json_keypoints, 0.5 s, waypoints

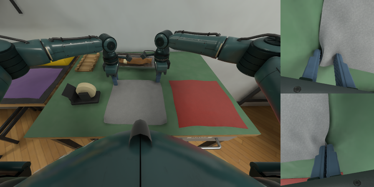R 528 -98 844, -7 0 -100, 100 1 -7, 2. L 527 137 833, -3 0 -100, -100 0 3, 26. Base. Head 0 50. Camera 106 0 1226, 64 0 -77, 0 -100 0
{"right": {"points": [536.4, -97.8, 963.8, 517.4, -98.2, 844.8, 538.9, -98.1, 843.3]}, "left": {"points": [530.8, 136.9, 953.0, 504.1, 137.3, 833.7, 550.2, 137.5, 832.3]}, "base": [0.0, 0.0, 0.000], "head": [0.001, 0.872]}

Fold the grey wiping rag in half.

{"right": {"points": [536.8, -97.7, 963.4, 518.5, -98.2, 844.4, 538.4, -98.0, 843.0]}, "left": {"points": [525.6, 138.1, 948.8, 501.9, 138.4, 829.9, 536.0, 138.5, 828.0]}, "head": [0.003, 0.872]}
